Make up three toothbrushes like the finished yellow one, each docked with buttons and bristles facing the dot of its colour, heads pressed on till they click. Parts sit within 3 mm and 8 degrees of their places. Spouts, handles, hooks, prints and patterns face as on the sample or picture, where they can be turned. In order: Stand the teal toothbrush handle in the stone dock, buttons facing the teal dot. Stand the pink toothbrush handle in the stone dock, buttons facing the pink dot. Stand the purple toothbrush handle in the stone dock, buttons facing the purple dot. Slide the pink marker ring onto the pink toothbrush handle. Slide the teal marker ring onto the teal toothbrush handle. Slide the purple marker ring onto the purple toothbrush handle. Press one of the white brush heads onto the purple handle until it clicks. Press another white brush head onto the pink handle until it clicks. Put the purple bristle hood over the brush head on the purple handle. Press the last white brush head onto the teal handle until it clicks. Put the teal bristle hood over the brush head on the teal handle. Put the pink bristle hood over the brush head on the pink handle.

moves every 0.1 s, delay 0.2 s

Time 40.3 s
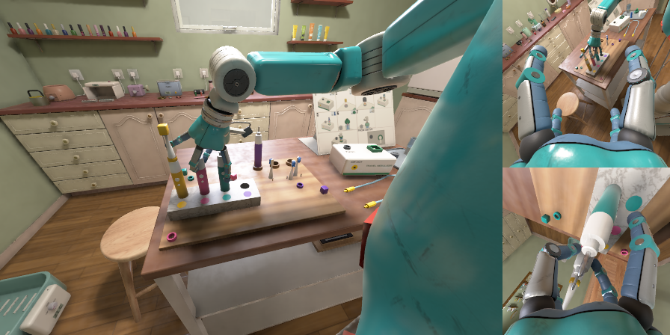C532 R471551339457589513475501403024t500480623i575500622m500518623r416500618e565501348 L414479250548539578586460467126t500573623i573500623m500427623r427500623e398507155 E451533

Rt500497500i515500491m500505500
R500499500i514500491r495500496
Ri509500494r491500492
R500495500i506500496
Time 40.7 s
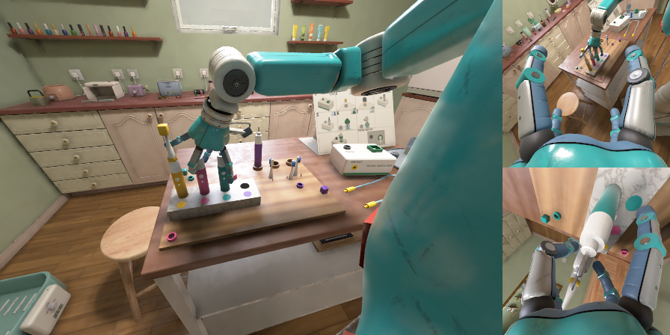C532 R471551339457589513475501403035t500476623i588500614m500524623r413500616e565501348 L414479250548539578586460467126t500573623i573500623m500427623r427500623e398507155 E451533

R500488499i504500497
R501478499i504500497
R501469499r494500495
R501465500501497498500
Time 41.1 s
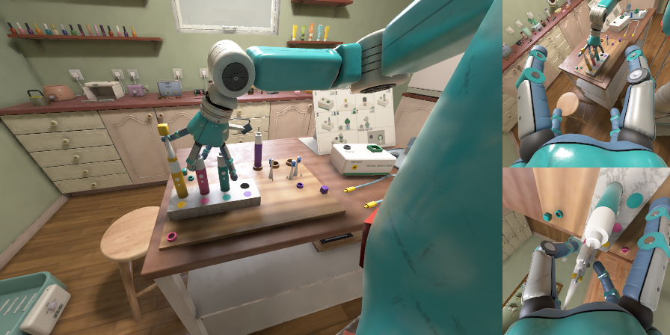C532 R471546339457589513475501403035t500476623i595500610m500525623r408500612e564498349 L414479250548539578586460467126t500573623i573500623m500427623r427500623e398507155 E451533

R501466501503492495500r497500497
R502470503504487493500
R505472506504485492500r499500499
R510477510504485492500t500491500m500509500r498500498
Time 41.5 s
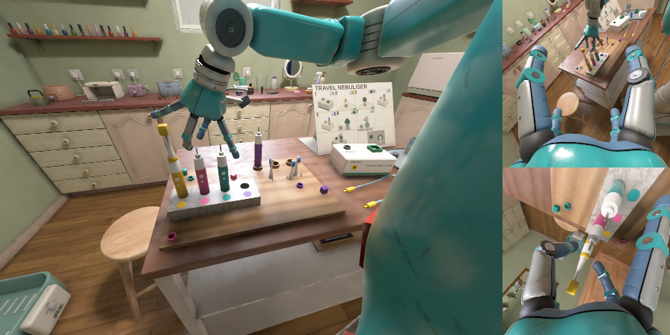C532 R471532339461591512486506401035t500476623i596500608m500525623r405500610e562489352 L414479250548539578586460467126t500573623i573500623m500427623r427500623e398507155 E451533

R514483515504485492500t500487500m500512500r498500498
R516492518503485492500r497500497
R517501520502485492500t500494500
R517507520502485493500
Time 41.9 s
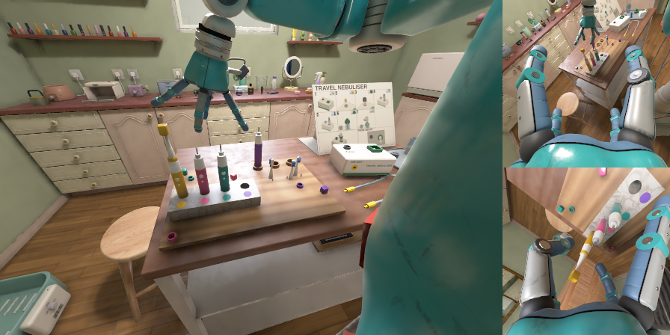C532 R477525345470595509510512401055t500465623i596500608m500534623r406500611e564481354 L414479250548539578586460467126t500573623i573500623m500427623r427500623e398507155 E451533

R517510518502485493500
R517512518502484493500
R517512518502484493500
R516512517501485493500
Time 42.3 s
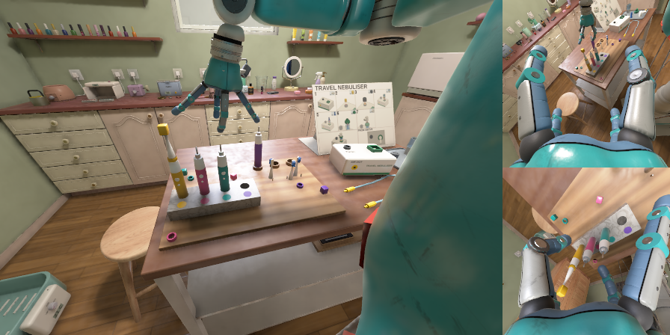C532 R484530354479598506534513407059t500463623i596500608m500536623r406500611e568479354 L414479250548539578586460467126t500573623i573500623m500427623r427500623e398507155 E451533

R514511515501486494500
R512509513501488495500
R510507511500491496500
R508505508500493497500
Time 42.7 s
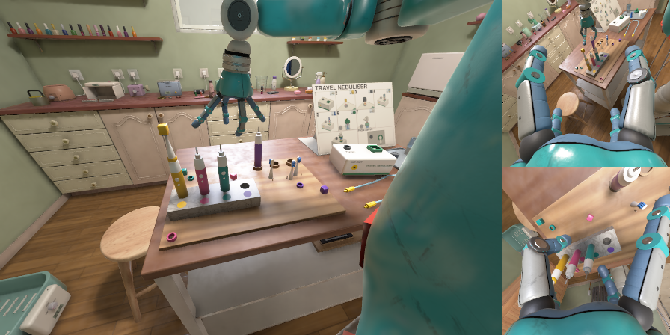C532 R491535361488599504554510417059t500463623i596500608m500536623r406500611e569479353 L414479250548539578586460467126t500573623i573500623m500427623r427500623e398507155 E451533

R506503505500495498500
R504502503500497498500
hold
hold
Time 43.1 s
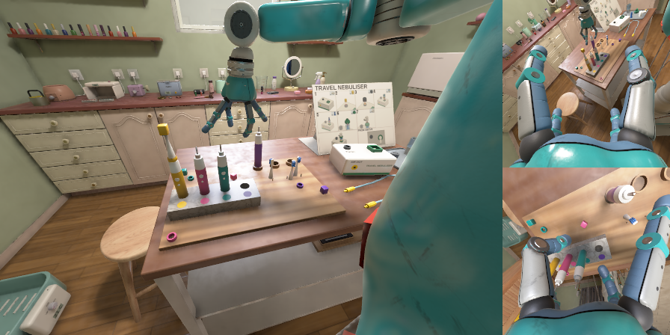C532 R493538364491600503561507421059t500463623i596500608m500536623r406500611e570479353 L414479250548539578586460467126t500573623i573500623m500427623r427500623e398507155 E451533

R500498499
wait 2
Rr498500498
Rt500495502i497500503m500505502r501500501
Rt500483504i489500508m500517503r508500506
Rt500473502i481500512m500529501r516500510
Rt500471499i480500512m500531498r519500511
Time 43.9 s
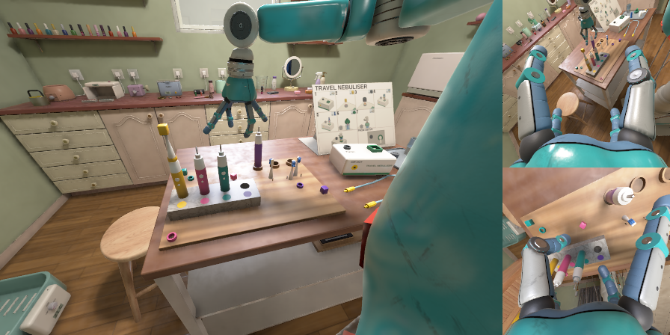C532 R493538364492600503561507421064t500461624i595500609m500539624r407500611e569479353 L414479250548539578586460467126t500573623i573500623m500427623r427500623e398507155 E451533

Rt500479497i485500508
Rt500488497
hold
hold
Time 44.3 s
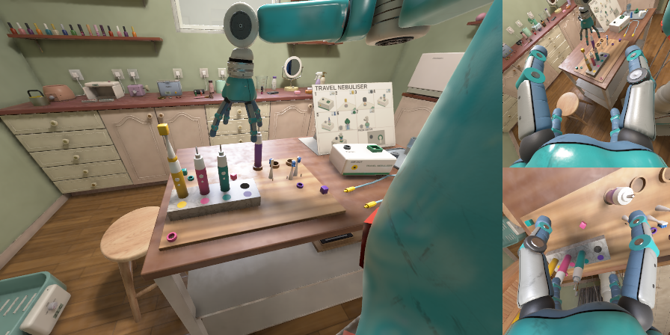C532 R493538364492600503561507421126t500429624i574500623m500571624r425500623e569479353 L414479250548539578586460467126t500573623i573500623m500427623r427500623e398507155 E451533

R502492501500498500500t500505500i495500500m500496500r505500500
R505485505500496499500t500513500i488500500m500488500r513500500
R513485515500494498500i488500500
R521490524500492497500t500510499i489500499m500490499r511500499
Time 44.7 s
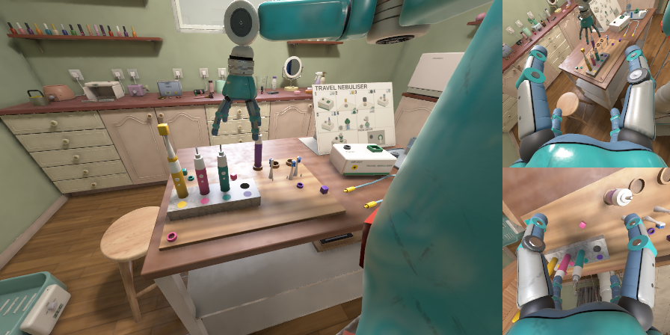C532 R494536364492600502563507423126t500430623i570500624m500570624r429500624e570479353 L414479250548539578586460467126t500573623i573500623m500427623r427500623e398507155 E451533

R526498529500491496500t500506500i489500500m500490500r511500500
R526506529499490497500t500505500i489500500m500489500r512500500
R521513523499491497500t500505500i488500500m500488500r512500500
R514517515500494498500t500506500i488500500m500489500r512500500
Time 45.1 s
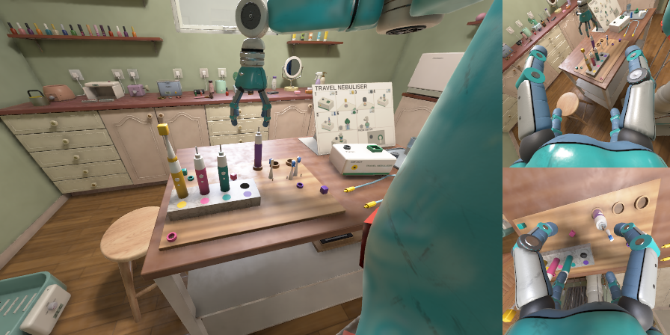C532 R504534377497600501574503432097t500443623i554500623m500554623r446500623e574475353 L414479250548539578586460467126t500573623i573500623m500427623r427500623e398507155 E451533

R506515507500496499500t500507500i488500500m500489500r512500500
R502511502500498499500t500508500i488500500m500488500r512500500
Rt500509500i488500500m500488500r512500500
Rt500509500i488500500m500488500r512500500
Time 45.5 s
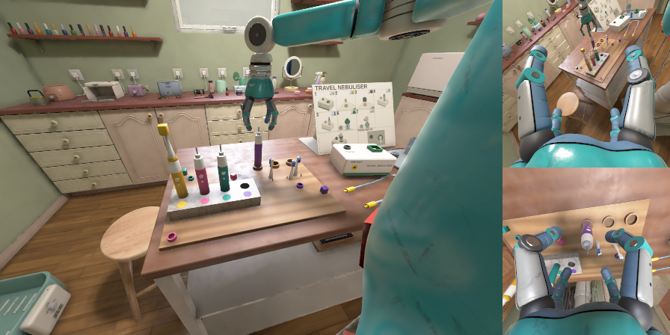C532 R508540381499600500578501438080t500450623i542500623m500543623r458500623e574477353 L414479250548539578586460467126t500573623i573500623m500427623r427500623e398507155 E451533

Rt500510500i493500500m500489500r510500500
R501499499t500512500i495500500m500494500r505500500
Rt500512500i496500500m500495500r504500500
Rt500503500i495500499m500495499r505500499
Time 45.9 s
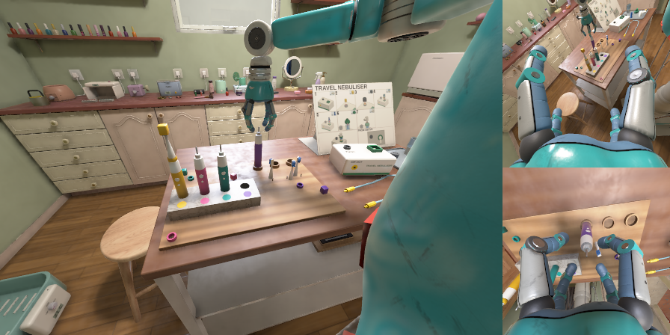C532 R508541381500600500578501438053t500463623i530500623m500529623r471500623e574478353 L414479250548539578586460467126t500573623i573500623m500427623r427500623e398507155 E451533

Rt500510496i481500493m500482493r518500493
Rt500503499i497500499m500497499r503500499
Rt500511497i489500496m500489496r511500496
Rt500499502i508500503m500509503r491500503
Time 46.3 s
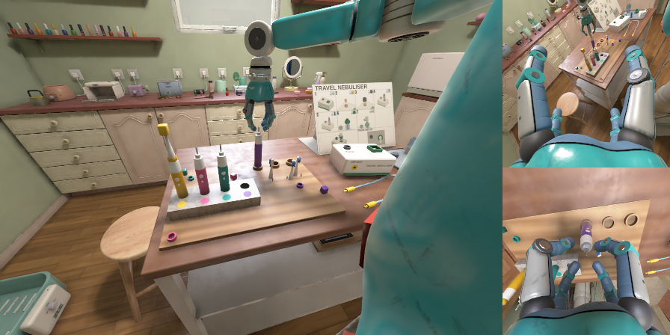C532 R508541381500600500578501438031t500473621i518500620m500518620r482500620e574478353 L414479250548539578586460467126t500573623i573500623m500427623r427500623e398507155 E451533

Rt500499502
R500499499500504500500t500497502
R500501500500510500500
R500502500500514500500
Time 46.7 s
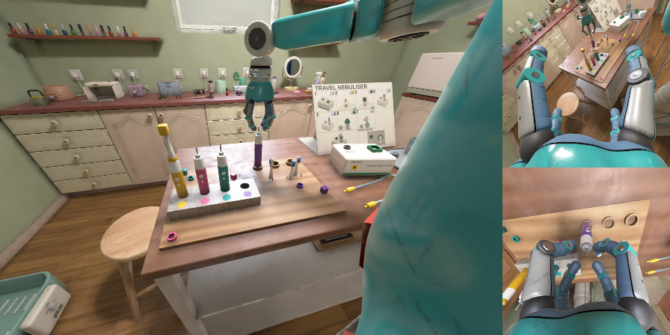C532 R508541381500600500578501437037t500473623i524500622m500524622r476500622e574478353 L414479250548539578586460467126t500573623i573500623m500427623r427500623e398507155 E451533

R501502499500517500500
R501502499500518500500
R500503500500518500500
R500503500500518500500
